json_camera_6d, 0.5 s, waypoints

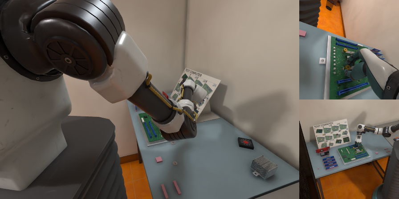R 136 144 778, 2 91 42, -96 -10 25, 13, tips 15 32 124, 24 60 125, 6 60 125, -10 40 66, -21 39 60. Base. Camera 510, -6 -91 -41
{"arm": {"position": [0.136, 0.144, 0.778], "rotation": [-0.265, 0.407, -0.874, -0.964, -0.096, 0.248], "gripper": 0.013, "thumb": [0.015, 0.032, 0.124], "index": [0.024, 0.060, 0.125], "middle": [0.006, 0.060, 0.125], "ring": [-0.010, 0.040, 0.066], "little": [-0.021, 0.039, 0.060]}, "base": [0.000, 0.000, 0.000]}

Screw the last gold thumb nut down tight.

{"arm": {"position": [0.136, 0.145, 0.777], "rotation": [-0.907, 0.210, -0.365, -0.420, -0.379, 0.824], "gripper": 0.000, "thumb": [0.016, 0.045, 0.120], "index": [0.023, 0.052, 0.123], "middle": [0.006, 0.053, 0.123], "ring": [-0.010, 0.040, 0.063], "little": [-0.021, 0.039, 0.057]}, "base": [0.000, 0.000, 0.000]}
